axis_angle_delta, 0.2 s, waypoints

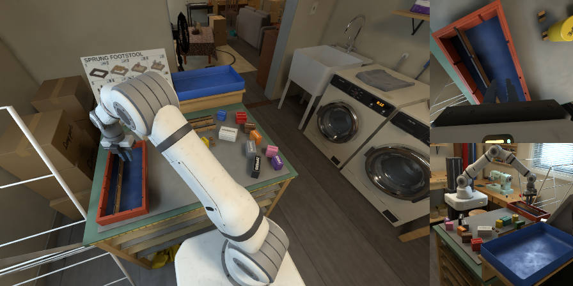R 557 358 121, -2 2 -100, -30 -95 -1, 19. Base. Camera 0 126 715, 65 -20 -73, -30 -95 0

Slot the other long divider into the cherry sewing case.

position: 3.2 -3.1 0.0; rotation: -0.02 -0.05 -1.00 9.5
base: 0.0 0.0 0.0
